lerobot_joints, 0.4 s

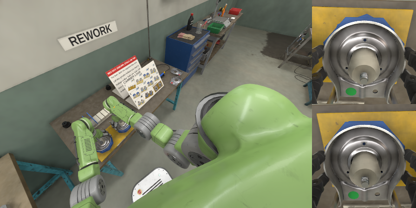R joints -17 17 49 17 149 99 59, 578 -50 84, 0 -1 -100, -30 95 -1, 110, tips 19 -62 147, 18 64 147, -18 65 147, -18 -63 146. L joints -8 2 35 61 138 122 74, 522 133 83, -1 -1 -100, -30 95 0, 110, tips 18 63 147, 18 -63 147, -18 -64 147, -18 64 147. Torso joints 840. Base. Camera 96 -42 859, 49 -35 -80, -57 -82 0
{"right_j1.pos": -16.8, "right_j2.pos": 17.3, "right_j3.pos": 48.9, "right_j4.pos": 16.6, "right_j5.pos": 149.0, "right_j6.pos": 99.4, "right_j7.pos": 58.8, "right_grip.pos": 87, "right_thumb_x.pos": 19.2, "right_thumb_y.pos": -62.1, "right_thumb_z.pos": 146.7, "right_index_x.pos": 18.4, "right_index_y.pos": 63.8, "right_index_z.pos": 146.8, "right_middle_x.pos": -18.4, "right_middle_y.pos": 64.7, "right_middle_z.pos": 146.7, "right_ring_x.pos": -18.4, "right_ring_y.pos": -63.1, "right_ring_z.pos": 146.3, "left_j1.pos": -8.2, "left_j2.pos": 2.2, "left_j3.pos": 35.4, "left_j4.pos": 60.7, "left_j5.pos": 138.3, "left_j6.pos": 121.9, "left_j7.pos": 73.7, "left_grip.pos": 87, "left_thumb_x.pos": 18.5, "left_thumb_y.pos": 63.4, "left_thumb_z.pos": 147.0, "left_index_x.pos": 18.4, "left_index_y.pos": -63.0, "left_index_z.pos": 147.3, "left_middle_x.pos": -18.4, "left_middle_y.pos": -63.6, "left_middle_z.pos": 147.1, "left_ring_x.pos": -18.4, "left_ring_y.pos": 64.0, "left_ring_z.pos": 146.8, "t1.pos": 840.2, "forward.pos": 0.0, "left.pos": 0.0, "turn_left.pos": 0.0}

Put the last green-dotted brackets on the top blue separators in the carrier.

{"right_j1.pos": -16.8, "right_j2.pos": 15.3, "right_j3.pos": 54.2, "right_j4.pos": 16.9, "right_j5.pos": 146.8, "right_j6.pos": 104.3, "right_j7.pos": 56.6, "right_grip.pos": 92, "right_thumb_x.pos": 19.2, "right_thumb_y.pos": -65.6, "right_thumb_z.pos": 146.7, "right_index_x.pos": 18.4, "right_index_y.pos": 66.5, "right_index_z.pos": 146.8, "right_middle_x.pos": -18.4, "right_middle_y.pos": 67.4, "right_middle_z.pos": 146.7, "right_ring_x.pos": -18.4, "right_ring_y.pos": -66.7, "right_ring_z.pos": 146.1, "left_j1.pos": -8.2, "left_j2.pos": 0.8, "left_j3.pos": 39.7, "left_j4.pos": 61.6, "left_j5.pos": 134.4, "left_j6.pos": 128.1, "left_j7.pos": 70.0, "left_grip.pos": 93, "left_thumb_x.pos": 18.7, "left_thumb_y.pos": 66.9, "left_thumb_z.pos": 147.0, "left_index_x.pos": 18.4, "left_index_y.pos": -65.8, "left_index_z.pos": 147.2, "left_middle_x.pos": -18.4, "left_middle_y.pos": -66.4, "left_middle_z.pos": 147.0, "left_ring_x.pos": -18.4, "left_ring_y.pos": 67.4, "left_ring_z.pos": 146.7, "t1.pos": 840.1, "forward.pos": -0.1, "left.pos": 0.1, "turn_left.pos": 0.0}
